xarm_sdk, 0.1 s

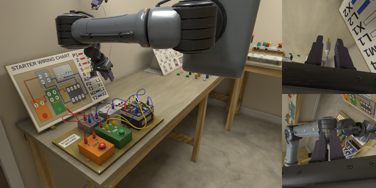R 575 -91 1322, 0 76 -64, 43 -58 -69, 10. L 541 -111 962, -2 -52 -86, 100 0 -2, 27. Base. Camera -70 725 1353, 40 -81 -43, -89 -45 0
right.set_servo_cartesian([575.0, -90.5, 1322.4, -133.0, -19.1, 16.9])
right.set_gripper_position(95)
left.set_servo_cartesian([540.6, -111.1, 962.4, -178.5, 31.0, 90.9])
left.set_gripper_position(245)
base.move(0.0, 0.0, 0.0)

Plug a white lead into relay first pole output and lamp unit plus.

right.set_servo_cartesian([575.0, -90.4, 1322.3, -132.9, -19.1, 16.9])
right.set_gripper_position(4)
left.set_servo_cartesian([541.1, -120.9, 963.4, -178.5, 31.0, 90.9])
